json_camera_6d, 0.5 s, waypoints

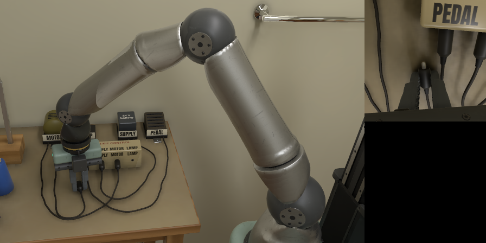R -262 161 999, -8 84 53, 93 -13 35, 14. Camera 701, 8 -84 -53
{"arm": {"position": [-0.262, 0.161, 0.999], "rotation": [-0.359, -0.522, 0.774, 0.930, -0.127, 0.345], "gripper": 0.014}}

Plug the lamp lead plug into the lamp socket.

{"arm": {"position": [-0.228, 0.120, 0.988], "rotation": [-0.325, -0.523, 0.788, 0.942, -0.110, 0.316], "gripper": 0.000}}
